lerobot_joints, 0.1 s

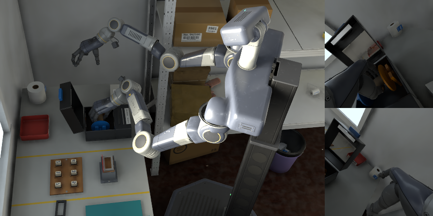R joints 0 74 14 29 22 -67 -51, 764 -137 202, 16 13 -98, 75 62 21, 96, tips 15 -10 124, 23 99 126, 6 104 125, -10 40 66, -21 39 59. L joints 3 54 -66 65 3 -85 82, 620 43 61, 12 7 -99, -88 -46 -14, 23, tips 15 -28 124, 20 -66 125, 4 -67 125, -12 -67 121, -28 -63 109. Torso joints 589. Base. Camera 12 1250 1549, 17 -67 -72, -95 -32 7
{"right_j1.pos": 0.1, "right_j2.pos": 73.5, "right_j3.pos": 14.1, "right_j4.pos": 28.6, "right_j5.pos": 22.5, "right_j6.pos": -67.4, "right_j7.pos": -50.5, "right_grip.pos": 100, "right_thumb_x.pos": 15.1, "right_thumb_y.pos": -9.7, "right_thumb_z.pos": 123.8, "right_index_x.pos": 23.3, "right_index_y.pos": 98.9, "right_index_z.pos": 126.4, "right_middle_x.pos": 6.2, "right_middle_y.pos": 103.6, "right_middle_z.pos": 125.3, "right_ring_x.pos": -9.9, "right_ring_y.pos": 39.8, "right_ring_z.pos": 66.4, "right_little_x.pos": -21.0, "right_little_y.pos": 38.9, "right_little_z.pos": 59.4, "left_j1.pos": 2.7, "left_j2.pos": 53.9, "left_j3.pos": -66.2, "left_j4.pos": 64.8, "left_j5.pos": 3.0, "left_j6.pos": -85.1, "left_j7.pos": 81.6, "left_grip.pos": 24, "left_thumb_x.pos": 15.3, "left_thumb_y.pos": -28.5, "left_thumb_z.pos": 124.0, "left_index_x.pos": 20.2, "left_index_y.pos": -66.4, "left_index_z.pos": 125.2, "left_middle_x.pos": 4.3, "left_middle_y.pos": -66.6, "left_middle_z.pos": 125.3, "left_ring_x.pos": -12.3, "left_ring_y.pos": -66.8, "left_ring_z.pos": 121.5, "left_little_x.pos": -27.7, "left_little_y.pos": -63.1, "left_little_z.pos": 109.3, "t1.pos": 588.8, "forward.pos": 0.0, "left.pos": 0.0, "turn_left.pos": 0.0}

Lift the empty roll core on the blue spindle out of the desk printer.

{"right_j1.pos": 0.1, "right_j2.pos": 73.5, "right_j3.pos": 14.1, "right_j4.pos": 28.7, "right_j5.pos": 22.5, "right_j6.pos": -67.4, "right_j7.pos": -50.5, "right_grip.pos": 100, "right_thumb_x.pos": 15.2, "right_thumb_y.pos": -9.8, "right_thumb_z.pos": 123.4, "right_index_x.pos": 23.6, "right_index_y.pos": 103.5, "right_index_z.pos": 124.7, "right_middle_x.pos": 7.0, "right_middle_y.pos": 103.6, "right_middle_z.pos": 125.3, "right_ring_x.pos": -10.0, "right_ring_y.pos": 39.9, "right_ring_z.pos": 66.6, "right_little_x.pos": -20.6, "right_little_y.pos": 38.9, "right_little_z.pos": 59.2, "left_j1.pos": 2.8, "left_j2.pos": 54.4, "left_j3.pos": -65.6, "left_j4.pos": 66.1, "left_j5.pos": 3.3, "left_j6.pos": -86.7, "left_j7.pos": 81.1, "left_grip.pos": 8, "left_thumb_x.pos": 18.2, "left_thumb_y.pos": -61.0, "left_thumb_z.pos": 110.3, "left_index_x.pos": 20.3, "left_index_y.pos": -47.5, "left_index_z.pos": 118.3, "left_middle_x.pos": 4.7, "left_middle_y.pos": -55.8, "left_middle_z.pos": 121.4, "left_ring_x.pos": -12.6, "left_ring_y.pos": -62.8, "left_ring_z.pos": 120.4, "left_little_x.pos": -27.5, "left_little_y.pos": -63.2, "left_little_z.pos": 109.3, "t1.pos": 588.8, "forward.pos": 0.0, "left.pos": 0.1, "turn_left.pos": 0.0}
